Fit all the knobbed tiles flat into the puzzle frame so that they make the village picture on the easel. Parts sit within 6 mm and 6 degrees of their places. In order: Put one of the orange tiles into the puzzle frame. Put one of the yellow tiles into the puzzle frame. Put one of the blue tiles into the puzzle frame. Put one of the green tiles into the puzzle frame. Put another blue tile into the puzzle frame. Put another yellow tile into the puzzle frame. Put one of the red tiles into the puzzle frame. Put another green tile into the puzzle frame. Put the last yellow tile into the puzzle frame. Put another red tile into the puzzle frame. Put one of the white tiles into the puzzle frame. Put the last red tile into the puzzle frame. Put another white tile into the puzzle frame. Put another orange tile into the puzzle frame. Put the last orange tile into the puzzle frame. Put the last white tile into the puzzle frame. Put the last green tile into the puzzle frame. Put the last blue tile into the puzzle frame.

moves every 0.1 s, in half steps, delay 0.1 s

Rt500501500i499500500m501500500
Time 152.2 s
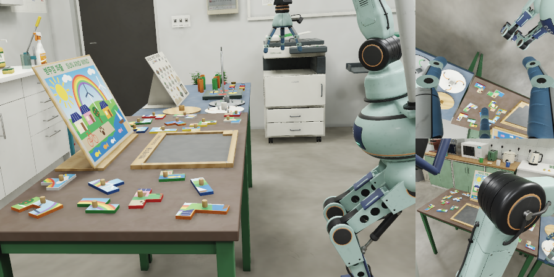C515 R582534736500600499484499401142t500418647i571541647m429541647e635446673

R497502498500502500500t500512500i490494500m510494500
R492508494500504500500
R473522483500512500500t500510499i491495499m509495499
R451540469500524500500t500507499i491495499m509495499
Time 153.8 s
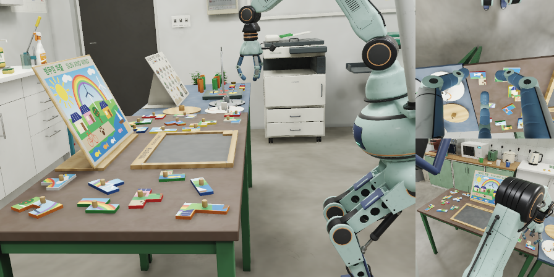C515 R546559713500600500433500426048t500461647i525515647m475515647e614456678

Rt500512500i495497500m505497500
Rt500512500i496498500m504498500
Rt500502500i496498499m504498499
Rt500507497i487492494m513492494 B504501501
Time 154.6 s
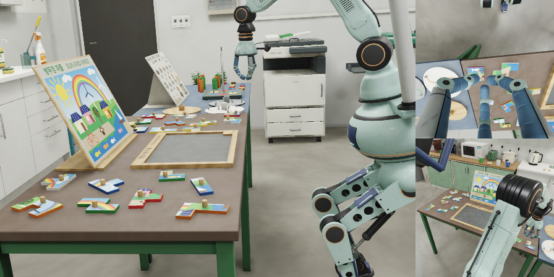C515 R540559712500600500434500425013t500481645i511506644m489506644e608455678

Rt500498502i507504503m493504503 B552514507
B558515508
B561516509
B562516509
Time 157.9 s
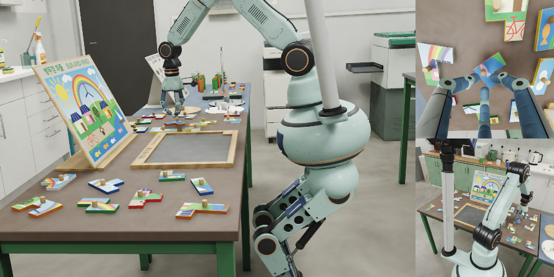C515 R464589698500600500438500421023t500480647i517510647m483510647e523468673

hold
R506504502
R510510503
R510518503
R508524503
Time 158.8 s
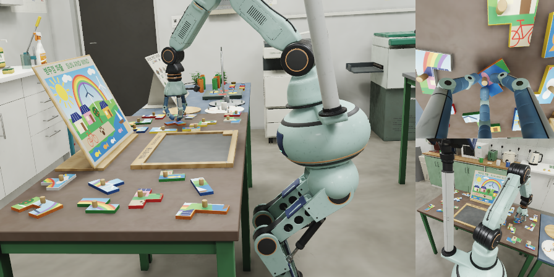C515 R466594698500600500438500421023t500480647i517510647m483510647e521469674

hold
hold
Rt500505500i496498500m504498500
hold
Rt500505500i495497500m505497500
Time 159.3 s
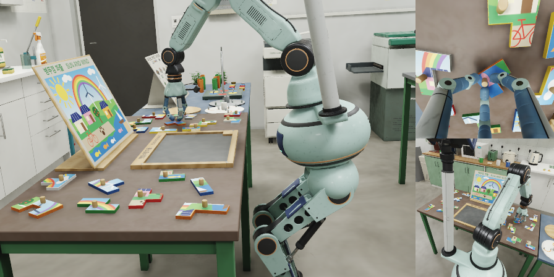C515 R466595698500600500438500421021t500482647i516509647m484509647e521470674

Rt500505500i495497500m505497500
Rt500505500i495497500m505497500
Rt500505500i495497500m505497500
Rt500504498i495497497m505497497
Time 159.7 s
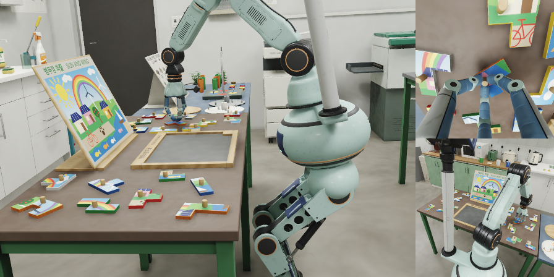C515 R466595698500600500438500421010t500487647i511506647m489507647e521469674

Rt500509494i487493491m513493491
Rt500515491i481489486m520489486
Rt500516491i480489486m520488486
R500498500
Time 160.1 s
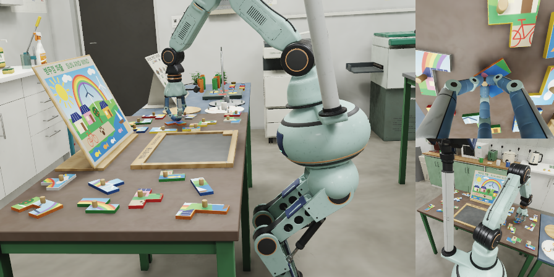C515 R466595698500600500438500421007t500489646i510506646m490506646e521470674

R500492500
R500484500
R500466500
R502452497500504500500
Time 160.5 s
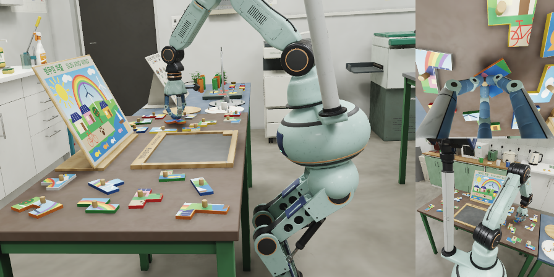C515 R466593698500600500438500421006t500489646i510506646m490506646e522469673

R509454484500514500500
R519468467500528500500
R535484439500548500500
R547496415498564499500
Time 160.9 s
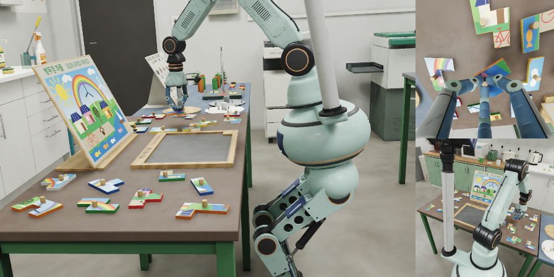C515 R469584693500600500426500433006t500489646i509506646m490506646e528463670

R554500401498572499500
R560500397497574500500
R562500394497576500500
R561500396498576499500
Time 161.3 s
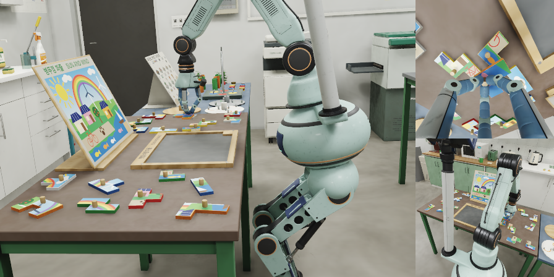C515 R482584672500600500402500480006t500489646i509506646m490506646e536456661

R560500393498576499500
R560500393497576500500
R560500393497576500500
R559500395496576499500
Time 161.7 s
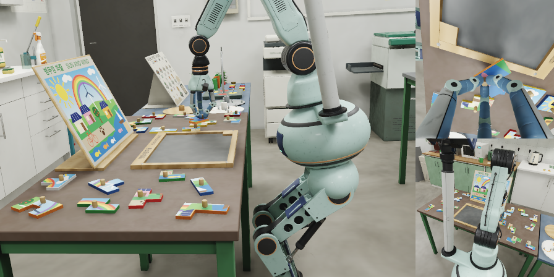C515 R495584648499600501407499538006t500489646i509506646m490506646e545451654

R559500395496576499500
R560500397497574498500
R553500407497568498500
R545504421497562500500
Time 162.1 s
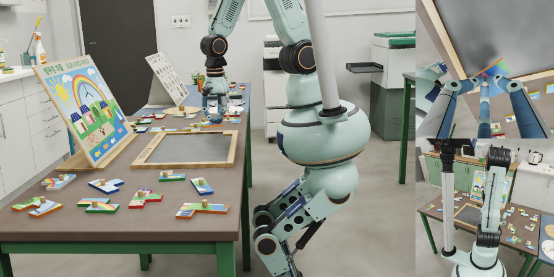C515 R509583626500600501442499582006t500489646i509506646m490506646e551448649

R530518448497542500500
R514530473497522498500
R503530490
R501524496
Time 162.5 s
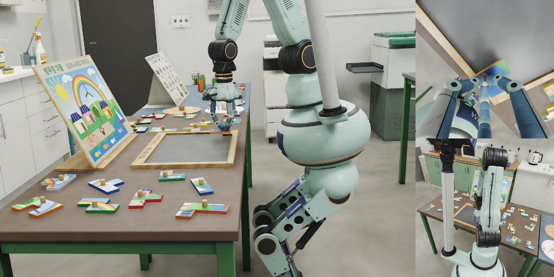C515 R514587617500600500466500594006t500489646i509506646m490506646e549449644

R501514498
hold
hold
hold
R499504504503500500500
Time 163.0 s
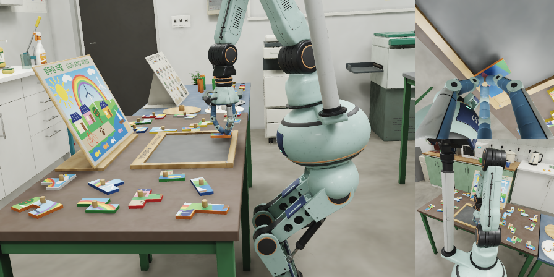C515 R514590616500600500466500594006t500489646i509506646m490506646e546451643

R497508508504498498500
R496510505
R499512502
R502510501
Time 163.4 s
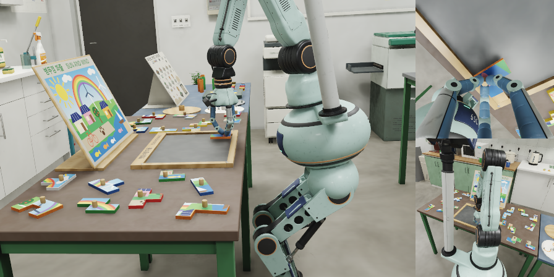C515 R514592617501600501465499594006t500489646i509506646m490506646e544452642

R505508504502502501500
R503506502
R503502500500500500500
hold
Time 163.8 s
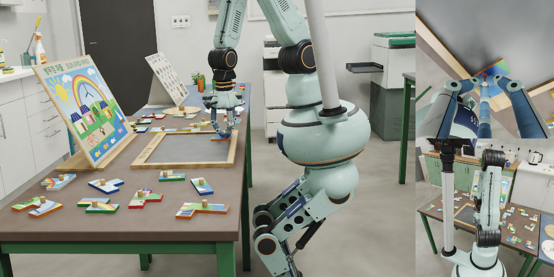C515 R514594618501600502466498594006t500489646i509506646m490506646e543453641

hold
Rt500511494i486492491m516491490
Rt500504498i495497497m506497497
Rt500499500i501500500m499500500
Rt500497500i502501500m497501500
Rt500495500i504502500m496502500
Rt500493500i506504500m494504500
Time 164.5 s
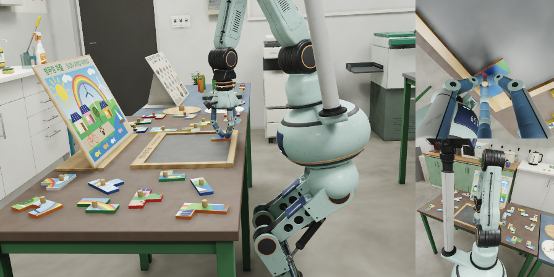C515 R515594618501600502466499594009t500487646i511506647m489506647e543452641

Rt500495500i505503500
Rm498502500
R500498500
R500488500
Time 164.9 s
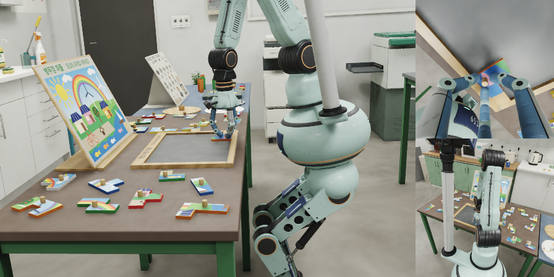C515 R515594618501600502466499594022t500481646i516509646m483510647e543453641

R499476502
R494468505500494500500
R485470511500486500500
R462482529500470500500
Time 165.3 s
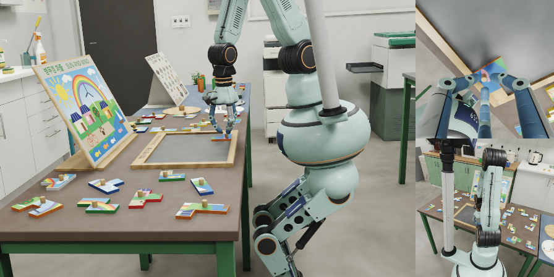C515 R514589618501600502464499593023t500481646i517510646m483510647e547450643

R439494547500450500500
R421500561500438500500
R412500570502434501500
R407500573502430501500
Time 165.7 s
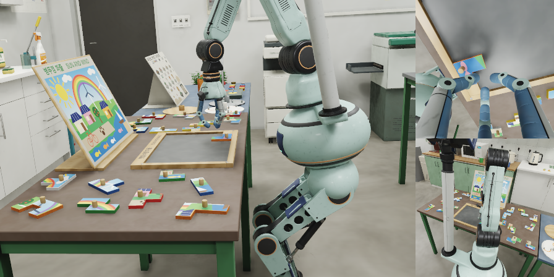C515 R502587627500600501435500576023t500481646i517510646m483510647e544451647

R407500573502428501500
R407500573502428501500
R407500573502430501500
R407500573502430501500
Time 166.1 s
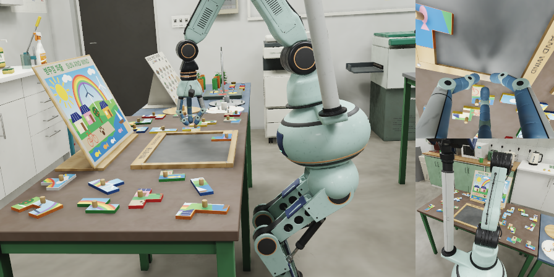C515 R481587643500600500405500532023t500481646i517510646m483510647e535456651

R408500572502430501500
R417500563502436501500
R432502552502444501500
R455508534502460501500
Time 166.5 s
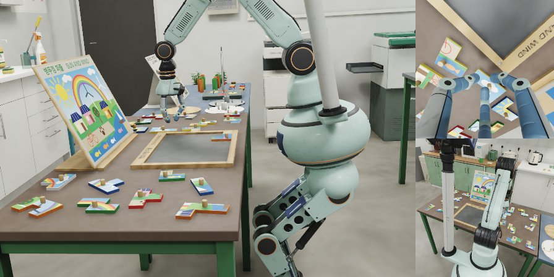C515 R461587658500600500402500482023t500481646i517510646m483510647e524464656

R478514516502480501500
R491514506
R499510502500498500500
R501504498
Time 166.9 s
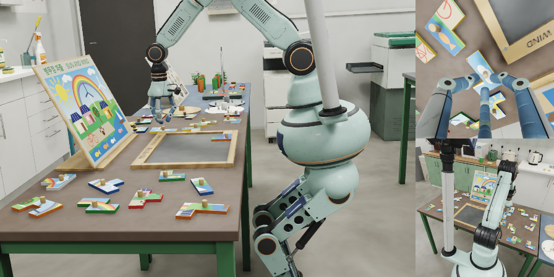C515 R455589663500600500407500463023t500481646i517510646m483510647e519468659

R501502498
hold
hold
R501504498
R501510498
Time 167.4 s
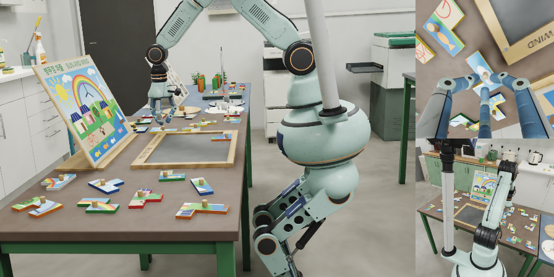C515 R455590663500600500407500462023t500481646i517510646m483510647e519468659

R501516498
R501520498
R498520499
R498516499
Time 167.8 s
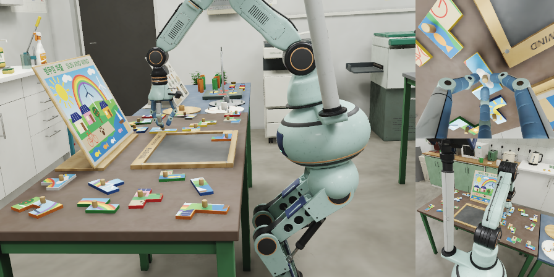C515 R455593663500600500407500462023t500481646i517510646m483510647e517470659

R500508500
hold
hold
Rt500504500i496498500m504497500
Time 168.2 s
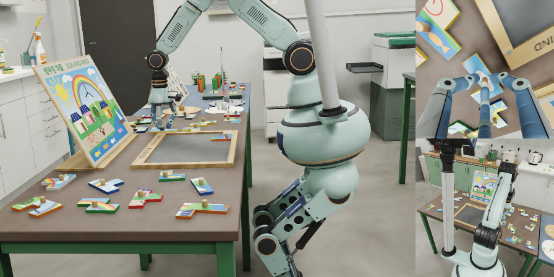C515 R455595663500600500407500462023t500481646i517510646m483510647e516471659

hold
Rt500504500i496498500m504497500
Rt500504500i496497500m505497500
Rt500504500i496497500m505497500
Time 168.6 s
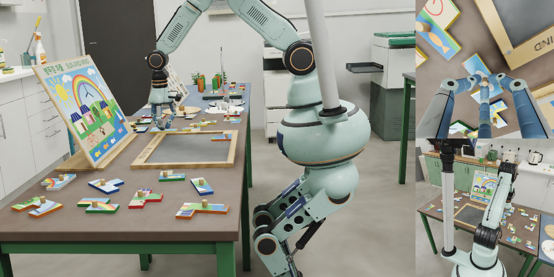C515 R455595663500600500407500462014t500485646i513508647m487507647e516471659

Rt500504500i496497500m505497500
Rt500501500i499499499m502499499
Rt500506497i491495495m509495494
Rt500512493i484491490m516491489
Rt500516491i480489486m521488486
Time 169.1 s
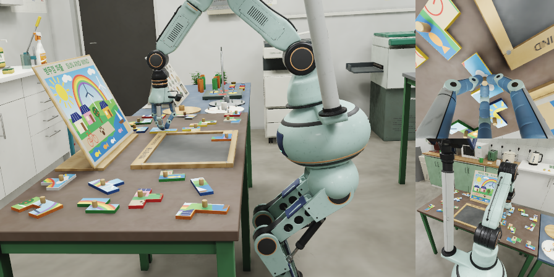C515 R455595663500600500407500462008t500488646i511506647m490505647e516471659

R500496500m520489486
R500490500t500514492
R500476500
R500456500m519489487
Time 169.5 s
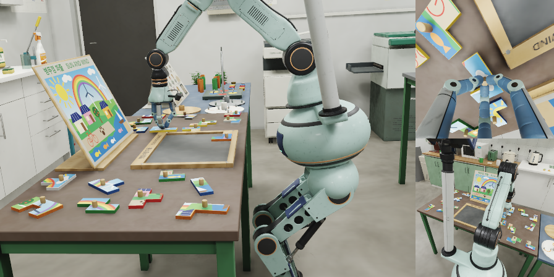C515 R455594663500600500407500462006t500489646i510506646m491505646e517470659

R502450494500508500500
R505460486500522500500
R506476475500540500500
R509490460500558500500
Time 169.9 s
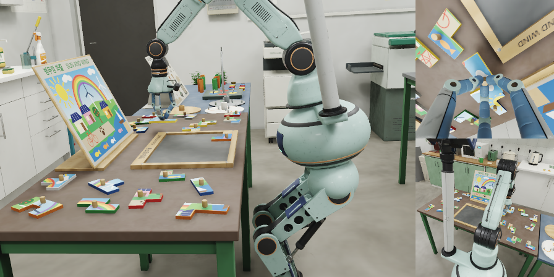C515 R456584661500600500403500474006t500489646i510506646m491505646e522466658

R512498449498570499500
R514500446498576499500
R515500442500578500500
R515500442500578500500
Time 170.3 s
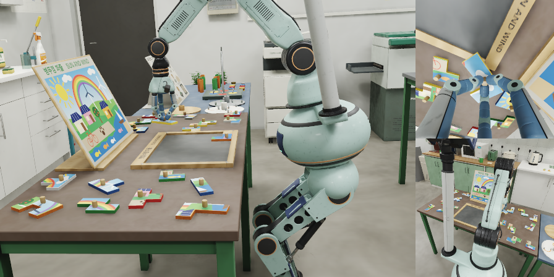C515 R459584650500600500404500527006t500489646i510506646m491505646e524464654

R514498443497578500500
R514500443497578500500
R514500446498574499500
R512500452500568500500
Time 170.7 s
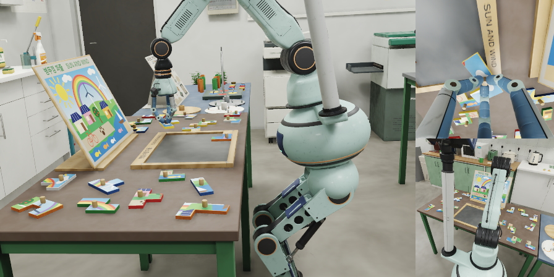C515 R462584637500600500435500576006t500489646i510506646m491505646e525463649

R509510464499554502500
R505524479497532500500
R503532492498514499500
R501528498
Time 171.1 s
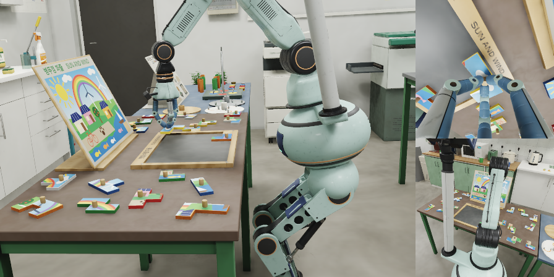C515 R464587631500600499464500593006t500489646i510506646m491505646e525463646

R500518500
hold
hold
hold
